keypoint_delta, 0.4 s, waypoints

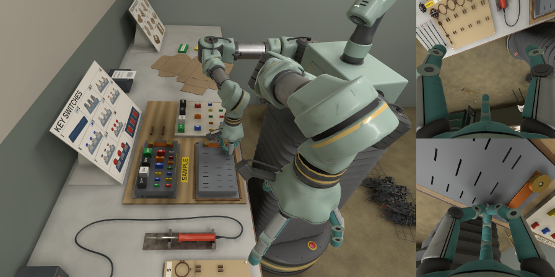R 103 694 646, 0 100 -1, -2 1 100, 0, tips 0 -8 144, 5 6 144, -5 6 144. L 149 401 202, 0 100 0, -21 0 98, 142, tips 0 82 147, 71 -41 147, -71 -41 147. Base. Camera 754, 3 70 72, 100 -4 0

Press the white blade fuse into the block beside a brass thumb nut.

R499517500502500451501500552t500534470i464475455m537475454 L499500500501501499501500499 B500500500
